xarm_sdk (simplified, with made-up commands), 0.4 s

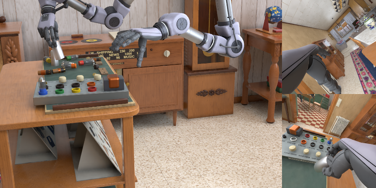R 529 -295 211, -18 7 -98, 58 81 -5, 37, tips 15 20 124, 23 72 125, 5 72 125, -12 43 56, -28 40 51. L 455 281 250, 59 4 -80, -80 5 -59, 96, tips 15 12 123, 26 -105 124, 5 -106 125, -16 -106 122, -40 -102 103. Base. Camera 1085 1566 573, -45 -84 -31, -88 48 -2
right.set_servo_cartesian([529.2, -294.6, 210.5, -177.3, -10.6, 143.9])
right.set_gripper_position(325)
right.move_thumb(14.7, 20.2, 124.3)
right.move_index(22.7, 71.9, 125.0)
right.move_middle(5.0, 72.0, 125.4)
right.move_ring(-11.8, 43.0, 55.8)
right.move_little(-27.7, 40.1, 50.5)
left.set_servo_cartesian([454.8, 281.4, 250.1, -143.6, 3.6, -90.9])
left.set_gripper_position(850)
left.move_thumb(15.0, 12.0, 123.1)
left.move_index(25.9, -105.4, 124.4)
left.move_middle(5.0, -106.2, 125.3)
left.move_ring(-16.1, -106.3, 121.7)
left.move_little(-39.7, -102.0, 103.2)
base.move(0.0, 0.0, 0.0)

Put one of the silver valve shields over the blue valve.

right.set_servo_cartesian([587.2, -199.8, 222.0, -177.3, -6.8, 140.8])
right.set_gripper_position(194)
right.move_thumb(15.8, 33.8, 121.7)
right.move_index(22.7, 66.4, 124.5)
right.move_middle(5.0, 63.5, 122.9)
right.move_ring(-11.7, 43.1, 55.8)
right.move_little(-27.4, 39.5, 51.0)
left.set_servo_cartesian([454.7, 281.5, 250.2, -143.6, 3.5, -91.0])
base.move(0.0, 0.1, 0.0)
